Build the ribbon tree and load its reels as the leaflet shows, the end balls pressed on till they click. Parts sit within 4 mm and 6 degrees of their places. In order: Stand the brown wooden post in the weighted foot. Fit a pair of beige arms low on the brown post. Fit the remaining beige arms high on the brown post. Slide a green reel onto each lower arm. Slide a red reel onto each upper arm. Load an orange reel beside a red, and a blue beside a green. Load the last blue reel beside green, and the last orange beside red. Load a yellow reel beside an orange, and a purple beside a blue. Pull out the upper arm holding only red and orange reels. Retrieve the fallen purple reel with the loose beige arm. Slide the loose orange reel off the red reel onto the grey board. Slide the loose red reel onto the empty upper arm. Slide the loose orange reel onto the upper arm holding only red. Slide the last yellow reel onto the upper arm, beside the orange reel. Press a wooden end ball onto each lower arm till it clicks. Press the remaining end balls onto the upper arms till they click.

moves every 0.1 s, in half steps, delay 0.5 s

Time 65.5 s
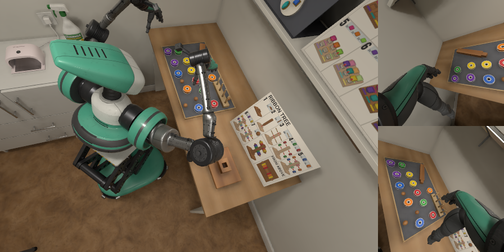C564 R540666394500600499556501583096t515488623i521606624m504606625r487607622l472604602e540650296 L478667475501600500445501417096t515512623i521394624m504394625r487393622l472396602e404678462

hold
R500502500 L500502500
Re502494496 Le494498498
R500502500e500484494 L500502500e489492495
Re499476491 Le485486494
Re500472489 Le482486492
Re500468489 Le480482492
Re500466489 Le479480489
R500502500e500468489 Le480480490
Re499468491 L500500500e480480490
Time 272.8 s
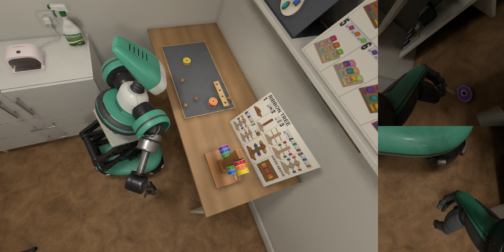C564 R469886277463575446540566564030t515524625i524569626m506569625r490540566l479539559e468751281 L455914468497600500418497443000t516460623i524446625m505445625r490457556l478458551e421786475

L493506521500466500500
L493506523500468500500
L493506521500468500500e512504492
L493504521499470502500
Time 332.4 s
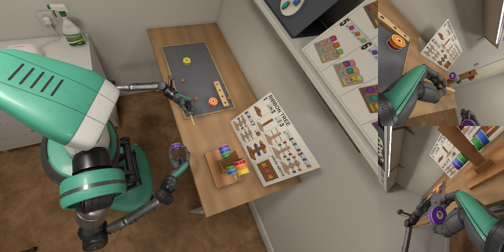C564 R516709316471502596594520528047t515515624i524576625m506577625r490543556l478542551e436730225 L532709366525496403405480476000t517459623i524446625m505445624r490457556l478458551e414727408

B539519500
B541520500
B540519500
Rt500513498 B537518500
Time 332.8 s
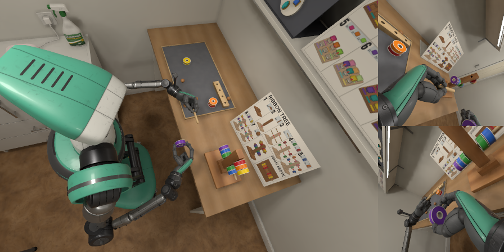C564 R523709322471502596594520528047t516515624i524576625m506577625r490543556l478542551e441730230 L539709372525497403405480476000t517459623i524446625m505445624r490457556l478458551e419727413

B533516500
B527513499
B519509499
B510505500
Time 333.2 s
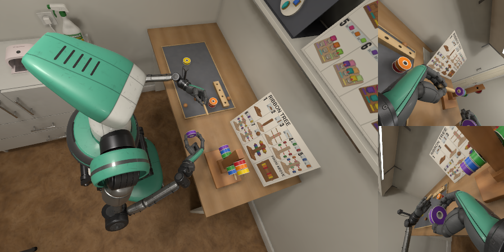C564 R537709335471502596594520528047t516515624i524576625m506577625r490543556l478542551e454730243 L553709386525497403405480476000t517459623i524446625m505445624r490457556l478458551e433727426

L497496497
hold
hold
hold
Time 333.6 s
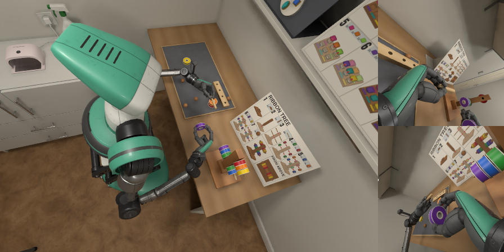C564 R548709346471502596594521528047t515515624i524576625m506577625r490543556l478542551e466730254 L564709396525496403405480477000t517459623i524446625m505445624r490457556l478458551e445727437

hold
hold
hold
R501500481 L499496491
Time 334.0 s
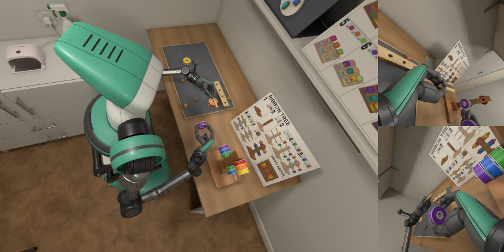C564 R548709346471502596594520528047t515515624i524576625m506577625r490543556l478542551e468730256 L564709397525497403405480477000t517459623i524446625m505445624r490457556l478458551e447727439

R504500460 L501494481
R505500435502498501500 L505488467502498501500
R508502414 L505484457
R511502401502498501500 L506480444502498501500
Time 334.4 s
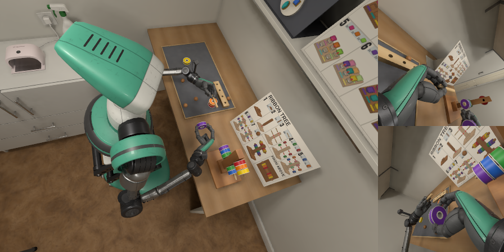C564 R549709346471502596594520528047t515515624i524576625m506577625r490543556l478542551e468730256 L565709397525496403405480477000t517459623i524446625m505445624r490457556l478458551e447727439

R511500396504498500500 L507478436504498502500
R510500394 L508476434
R510500394504498502500 L509476432504498502500
R510500394504496502500 L509476432
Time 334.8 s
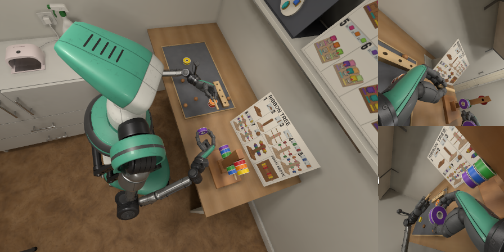C564 R550709336471501596594521528047t515515624i524576625m506577625r490543556l478542551e465729254 L566707392525497403405480476000t517459623i524446625m505445624r490457556l478458551e448727439

R510502392 L509476432504498500500
R512502392503498499500 L509476432
R511500394503498499500 L507476431504498502500
R518500395504496502500 L507476431
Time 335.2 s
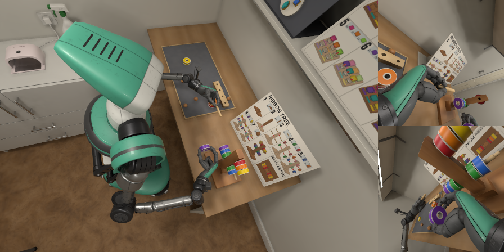C564 R552710313471500596594520529047t515515624i524576625m506577625r490543556l478542551e461726251 L567703378526499404405480474000t517459623i524446625m505445624r490457556l478458551e453727438

R527504399504496502500 L509478432502498501500
R553508420 L509476432504498500500
R579512446504498502500 L509476432504498502500e540502456
R596514482504496502500 L508478434504498502500e545490475
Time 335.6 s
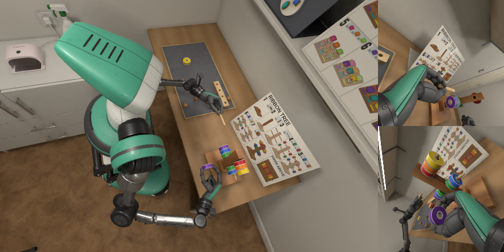C564 R555710290469498595593520531047t515515624i524576625m506577625r490543556l478542551e464724248 L570698363527502404406480473000t517459623i524446625m505445624r490457556l478458551e461730431

R602516510502498501500 L508480438e547484491
R599514522502500501500 L507482447502498501500e543482496
R588514523 L503484456502498501500e536482496
R566510519500500500500 L502488468e527486498
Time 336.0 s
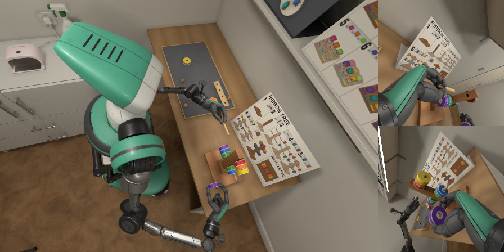C564 R563711271468495594592520533047t515515624i524576625m506577625r490543556l478542551e474722242 L571693348528504404406480471000t517459623i524446625m505445624r490457556l478458551e469733419

R544506514 L501492481e519490501
R523502507 L499496491e510494502
hold
hold
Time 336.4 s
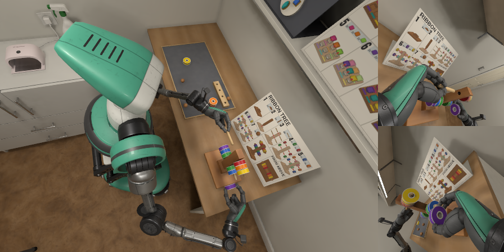C564 R584714272465492593591519536047t515515624i524576625m506577625r490543556l478542551e495719240 L574689335530506405407480470000t517459623i524446625m505445624r490457556l478458551e479730416

hold
hold
hold
hold
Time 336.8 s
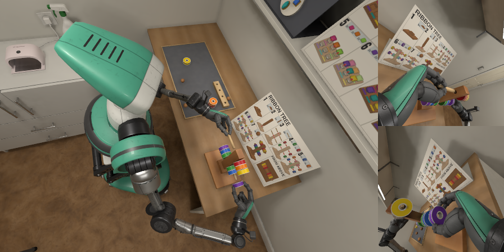C564 R592716275465492593591519536047t515515624i524576625m506577625r490543556l478542551e505717242 L574687331530506405407480469000t517459623i524446625m505445624r490457556l478458551e483728416

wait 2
L499500497
L500500494e507494503
L502502490e510490506
L502502490e510490506
L502502490e510492506
L501502492e510492508
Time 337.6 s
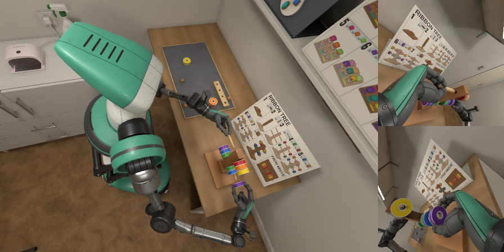C564 R592716275465492594592519535047t515515624i524576625m506577625r490543556l478542551e505717242 L574687331530506405407480469000t517459623i524446625m505445624r490457556l478458551e483728416

L502500494e510490508
L502498494e510490508
L500500496e508492506
L502500496e506496502
